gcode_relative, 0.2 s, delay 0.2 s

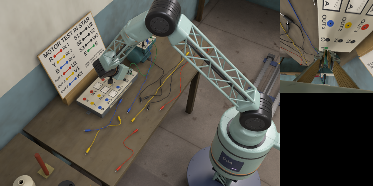R 15 -748 895, -68 -7 -73, 1 -100 9, 10. Base. Camera 1029 17 2281, -51 -35 -78, -55 83 -1

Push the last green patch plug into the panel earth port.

G91 G1 X-0.1 Y0.0 Z-5.2 A0.0 B0.0 C0.0 S0.0
